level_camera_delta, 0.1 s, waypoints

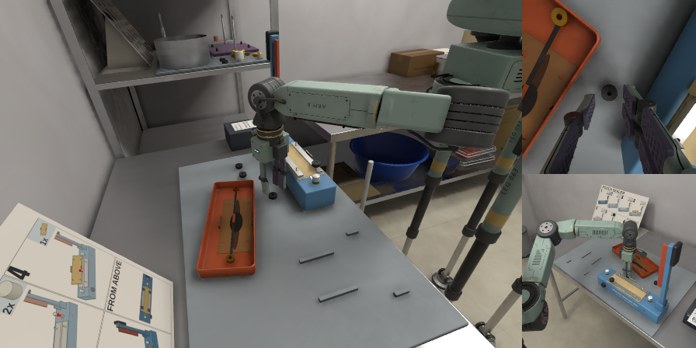R 6 421 586, 0 100 0, 79 0 62, 36. Base. Camera 1281, -3 55 84, 100 6 0

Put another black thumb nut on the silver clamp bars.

R501506500500498500500 B500500500
